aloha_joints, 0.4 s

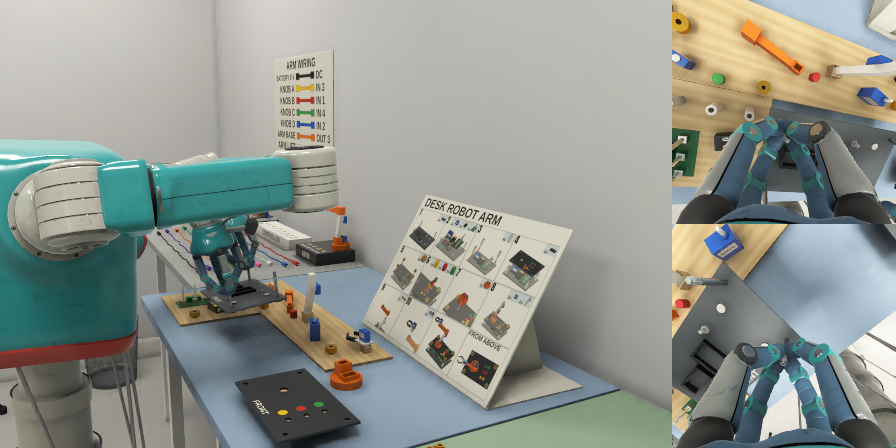R joints 95 21 -76 120 -98 97 118, 309 -11 115, 23 -9 -97, -97 0 -23, 0, tips 0 -7 122, 8 0 122, 0 5 121, -4 0 122. L joints 63 55 -53 134 -115 90 56, 401 159 112, 35 -16 -92, 80 -47 38, 0, tips 0 6 123, 6 0 123, 0 -7 122, -7 0 122. Torso joints 377. Base. Camera 6 -1112 450, 42 89 -19, 90 -43 -1
[1.102, 0.965, -0.931, 2.336, -2.011, 1.568, 0.974, 0.00, 0.000, 0.006, 0.123, 0.006, 0.000, 0.123, 0.000, -0.007, 0.122, -0.007, 0.000, 0.122, 1.655, 0.371, -1.324, 2.095, -1.718, 1.693, 2.056, 0.00, 0.000, -0.007, 0.122, 0.008, 0.000, 0.122, 0.000, 0.005, 0.121, -0.004, 0.000, 0.122, 0.377, 0.000, 0.000, 0.000]

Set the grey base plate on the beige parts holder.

[1.107, 0.756, -1.062, 2.364, -2.172, 1.645, 1.160, 0.00, 0.000, -0.020, 0.101, -0.028, 0.000, 0.091, 0.000, 0.027, 0.091, 0.027, 0.000, 0.091, 1.577, 0.455, -1.408, 2.321, -1.783, 1.690, 2.197, 0.00, 0.000, 0.017, 0.103, -0.026, -0.002, 0.091, 0.001, -0.025, 0.095, 0.027, -0.002, 0.092, 0.377, 0.000, 0.000, 0.000]
